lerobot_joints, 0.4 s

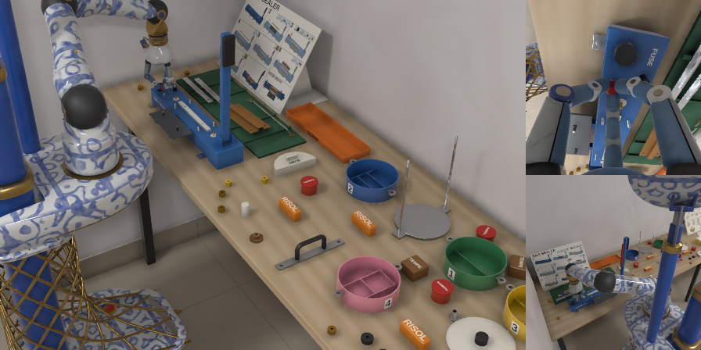R joints -85 61 -66 92 59 68 25, 424 355 86, 0 -1 -100, 94 -34 1, 8, tips 0 -14 146, 10 5 145, -10 6 145. Torso joints 530. Base. Camera -400 -1642 1245, 42 70 -58, 86 -52 0
{"j1.pos": -84.9, "j2.pos": 61.0, "j3.pos": -66.0, "j4.pos": 92.0, "j5.pos": 58.9, "j6.pos": 68.0, "j7.pos": 25.5, "grip.pos": 6, "thumb_x.pos": 0.0, "thumb_y.pos": -14.1, "thumb_z.pos": 145.7, "index_x.pos": 9.7, "index_y.pos": 4.9, "index_z.pos": 145.1, "middle_x.pos": -10.3, "middle_y.pos": 5.5, "middle_z.pos": 145.2, "t1.pos": 530.3, "forward.pos": 0.0, "left.pos": 0.0, "turn_left.pos": 0.0}

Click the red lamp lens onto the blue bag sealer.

{"j1.pos": -88.0, "j2.pos": 61.0, "j3.pos": -66.7, "j4.pos": 95.9, "j5.pos": 60.2, "j6.pos": 62.3, "j7.pos": 24.6, "grip.pos": 0, "thumb_x.pos": 0.0, "thumb_y.pos": -2.5, "thumb_z.pos": 139.7, "index_x.pos": -2.8, "index_y.pos": -3.0, "index_z.pos": 137.0, "middle_x.pos": 2.2, "middle_y.pos": -3.0, "middle_z.pos": 137.2, "t1.pos": 530.3, "forward.pos": 0.0, "left.pos": -0.2, "turn_left.pos": 0.0}
